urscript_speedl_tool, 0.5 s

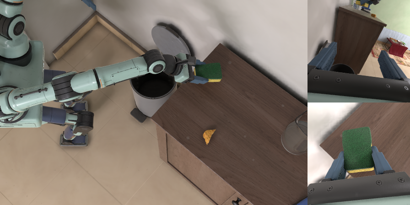R 122 1384 605, 77 63 8, 10 0 -99, 55. L -282 1483 997, 72 7 -70, -68 -14 -72, 94. Camera 2263, -4 94 33, 100 4 0

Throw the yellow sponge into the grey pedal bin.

speedl(in_tool([-0.140, -0.174, -0.070, 0.21, -0.40, -0.27]), a=5) # right
rq_move(109) # right
speedl(in_tool([0.000, 0.000, 0.000, 0.00, 0.00, 0.00]), a=5) # left
rq_move(0) # left
